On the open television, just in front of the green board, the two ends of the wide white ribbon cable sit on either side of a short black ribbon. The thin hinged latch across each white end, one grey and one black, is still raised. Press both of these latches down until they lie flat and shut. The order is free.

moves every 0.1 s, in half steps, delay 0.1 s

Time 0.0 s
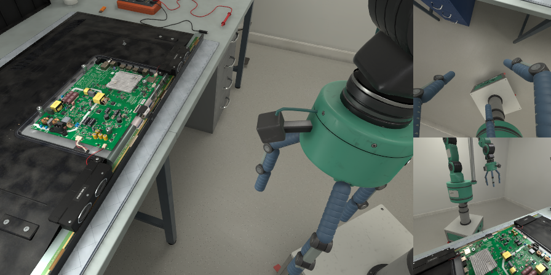C549 R536593294488599488434501576128e630425315

hold
R492500514502498507500
R476504539507496517500
R460506565513492525500
R446508584519490527500
R440508595518488522500
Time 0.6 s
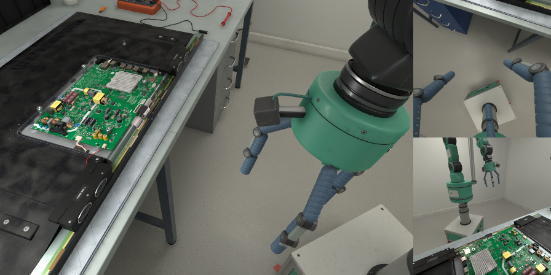C549 R530594304477597493432488572128e631426317

R439506599515486513500
R440504601513486506500
R440504601514486502500
R441504599514486502500
R439504599512488502460
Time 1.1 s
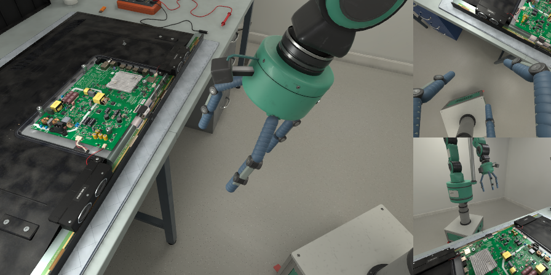C549 R514595329469595501424475561128e622429323

R440504601512488502460
R440506601512486502460
R441510599512486502500
R441512599513486500460
R441514599513486500460
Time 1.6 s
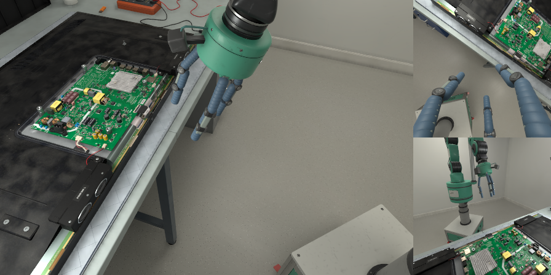C549 R498597354468595505418470548080e610434332

R441516597512486502460
R444522596509488498460
R447528593507488496463
R451534586505490491500
R459536573503494489500
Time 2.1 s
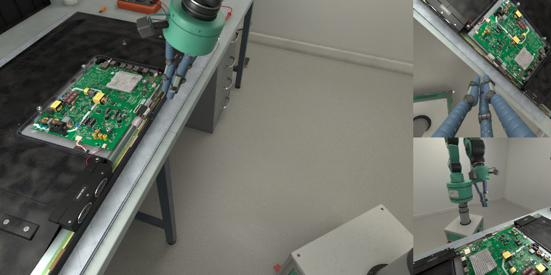C549 R483603378471595508412470535002e596444343

R463534560502494488500
R473536548500494487500
R480530538498494487500
R485526529498494487500
R490520518497496491500
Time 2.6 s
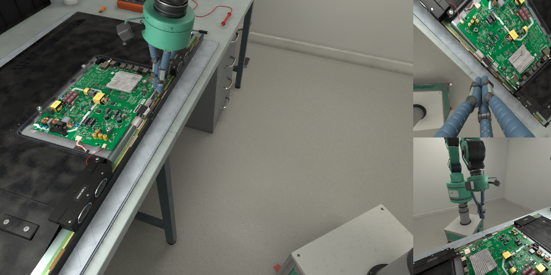C549 R475612392482598506407481530002e582456353

R493514510498496493500
R496508505
hold
hold
hold
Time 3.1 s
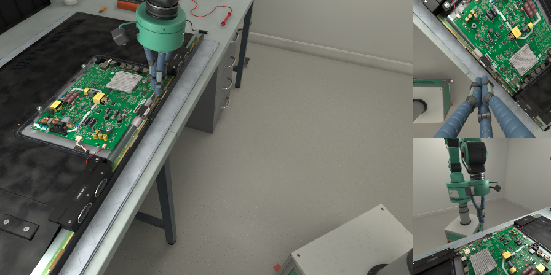C549 R474615394487599504405486528002e577461356

R499504502499500498500
R494524513494500484500
R485548523490500472500
R481562528489500466500
R487556523491500468500
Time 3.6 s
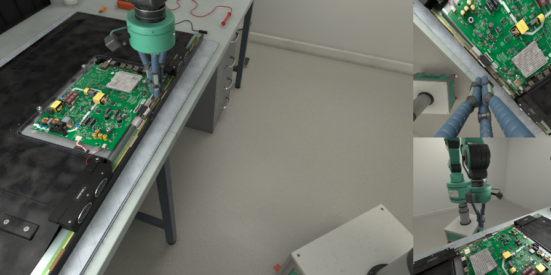C549 R472622397500600500404501529002e570469359

R491538516494500477500
R493528510496500484500
R496512505498500493500
hold
Re507516498
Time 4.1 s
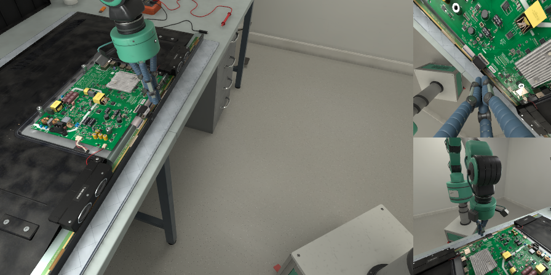C549 R470630400517598495406517528002e558487365

Re507514498
Re505514497
Re504514499
Re504512499
hold
hold
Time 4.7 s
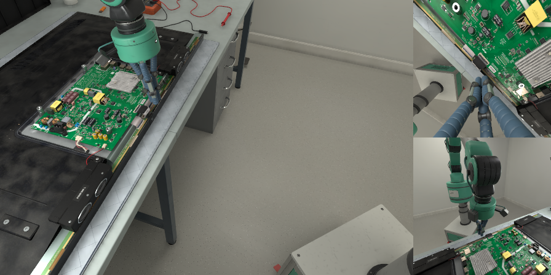C549 R470630400516599495406517528002e558488364

hold
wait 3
R500504500
R500510500
R500514500
R499512502
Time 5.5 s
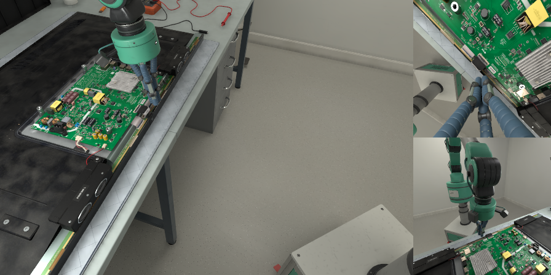C549 R470631400516599495406517528002e558489365

R498510501
R498510501
R496512501
R498510501
R500512500
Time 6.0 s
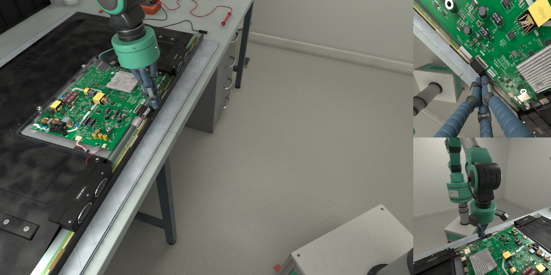C549 R469634400516599495406517528002e557491365

R502514499
R507518498
R507522498
R509526498
R509532497499502496500
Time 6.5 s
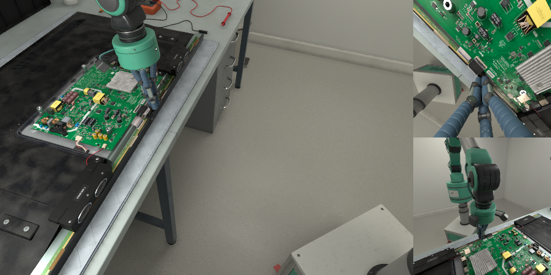C549 R469635400515599496405515528002e557491365

hold
R509532497499500496500
hold
hold
R507512498
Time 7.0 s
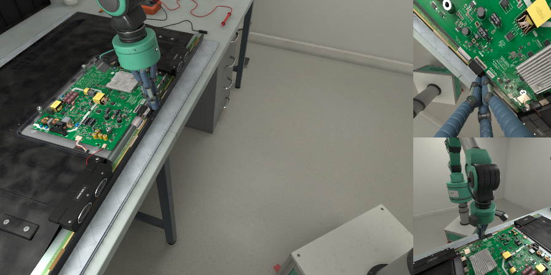C549 R469635400514599496405515529002e557491365

R505492497
R507472496
R509456490
R504458472
R500474452
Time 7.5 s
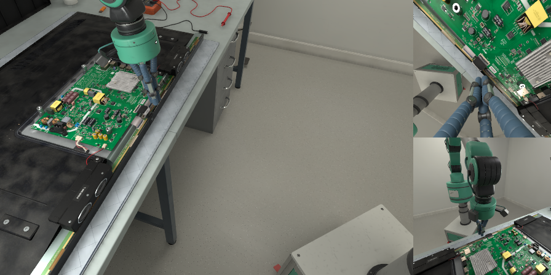C549 R470629399516599495406517529002e558488364

R488490436
R481500430
R479518439
R482526455
R490522478
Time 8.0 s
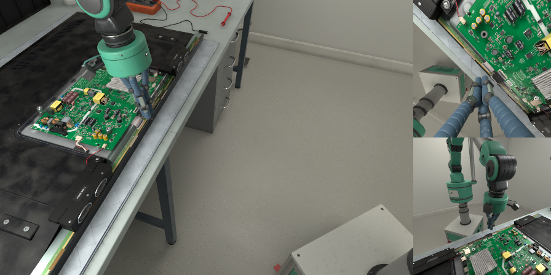C549 R467629383517598496406517529002e557485356

hold
hold
hold
R498504499
R498508499
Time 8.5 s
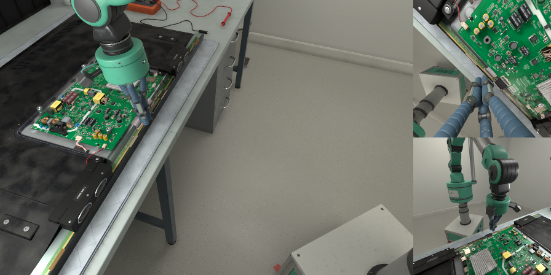C549 R466631382517599495406517529002e556487355

R498512501
R498512501
R498512501
R498514499
R500514500
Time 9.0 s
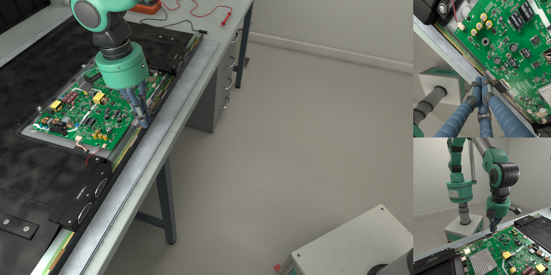C549 R465634382517598495406517529002e555490355

R502516501
R504522499
R505528497
R507532498
R507538498
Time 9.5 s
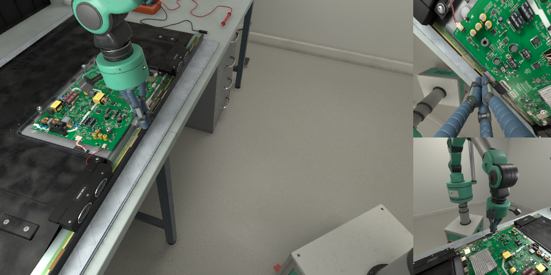C549 R465635382515599495406516529002e554490355

R507540498
hold
hold
R504518499
R504496499
R507470498
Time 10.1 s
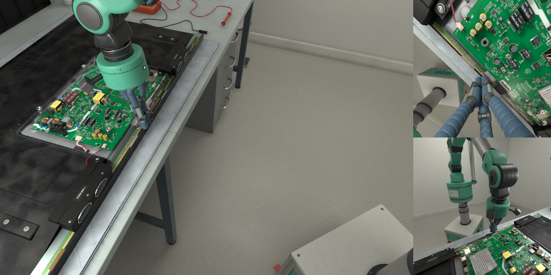C549 R465635382516599495406516529002e555490355

R513446498500500500540
R523432501505500512540
R538432505508500523540
R552432507509500532540
R555438510511500534540
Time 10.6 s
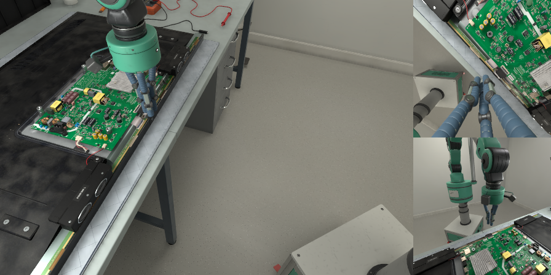C549 R471621382505600499404505529018e564475353

R555448510513500533540
R551450511513500533540
R545460509510500528540
R539470508510500524540
R528480504507500517528
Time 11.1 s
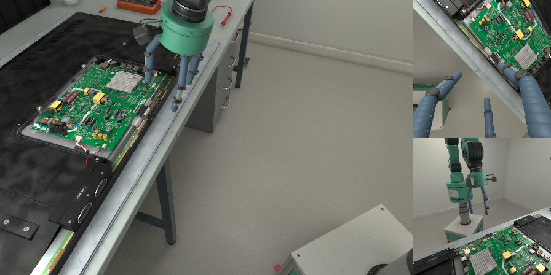C549 R484608385475596509408474528103e589451349

R518488503505500512500
R507494504
hold
R500498500500500500500
hold
